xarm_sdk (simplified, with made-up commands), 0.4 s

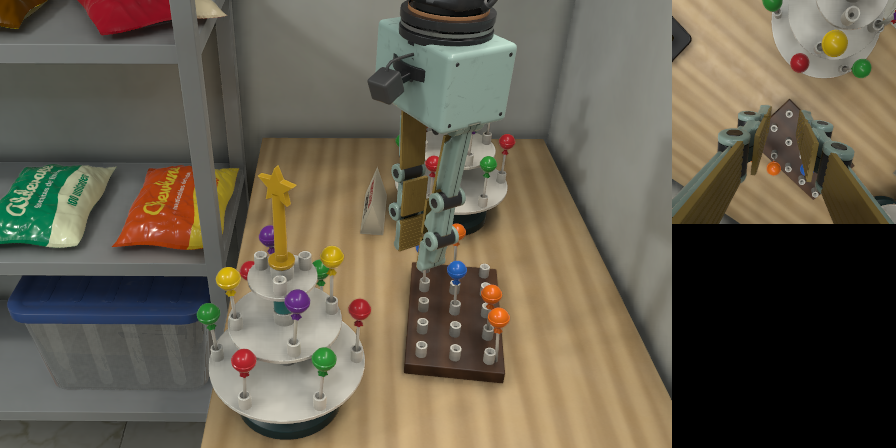R 700 -549 233, -4 3 -100, 86 51 -2, 32. Base. Camera 63 -458 704, 82 1 -58, 1 -100 0
arm.set_servo_cartesian([699.8, -549.3, 232.8, -179.0, -2.7, 120.4])
arm.set_gripper_position(156)
base.move(0.0, 0.0, 0.0)

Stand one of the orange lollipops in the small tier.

arm.set_servo_cartesian([708.1, -635.3, 179.5, -181.0, -1.6, 137.8])
base.move(-0.1, 0.0, 0.0)
